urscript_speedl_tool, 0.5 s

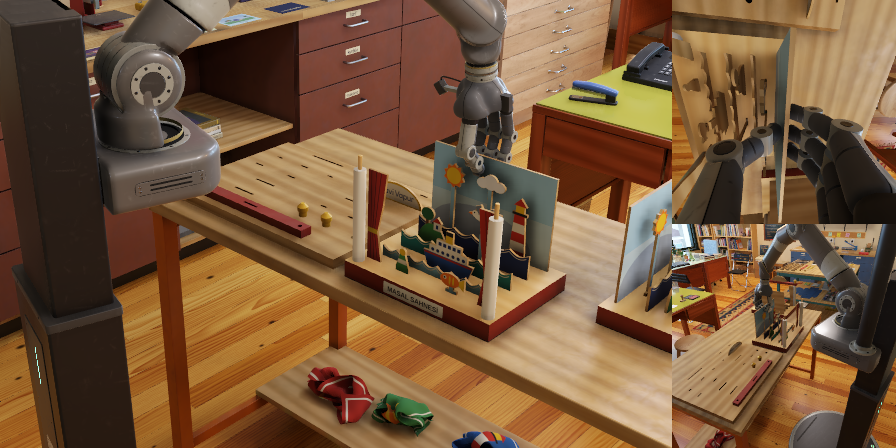R 284 703 1707, 9 99 8, 68 -12 72, 2, tips 0 -14 176, 30 11 178, 0 11 178, -30 11 179. Base. Camera 917, 0 44 90, 100 0 0

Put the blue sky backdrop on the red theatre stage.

speedl(in_tool([0.000, 0.000, 0.000, 0.00, 0.00, 0.00]), a=5)
rq_move(237)
set_thumb([0.000, -0.011, 0.001])
set_index([0.000, 0.010, 0.001])
set_middle([0.000, 0.010, 0.001])
set_ring([0.000, 0.013, 0.000])
set_base([0.000, 0.000, 0.000])
